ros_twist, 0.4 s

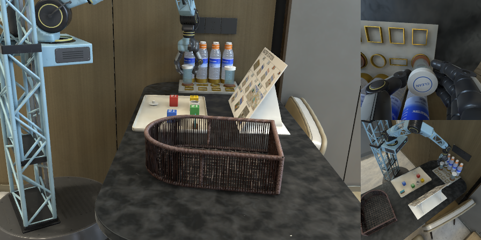R 762 74 94, 1 0 -100, -84 54 -1, 47, tips 0 -34 175, 30 32 177, 0 37 178, -30 32 177. Base. Camera -353 -1631 523, 50 80 -33, 85 -53 2

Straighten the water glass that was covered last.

twist: {linear: {x: -0.003, y: -0.007, z: 0.013}, angular: {x: 0.00, y: 0.00, z: 0.00}}
gripper: {position: 0.032}
thumb: {thumb_x: 0.000, thumb_y: 0.005, thumb_z: 0.000}
index: {index_x: 0.000, index_y: -0.007, index_z: 0.000}
middle: {middle_x: 0.000, middle_y: -0.009, middle_z: -0.001}
ring: {ring_x: 0.000, ring_y: -0.006, ring_z: 0.000}
cmd_vel: {linear: {x: 0.000, y: 0.000}, angular: {z: 0.000}}
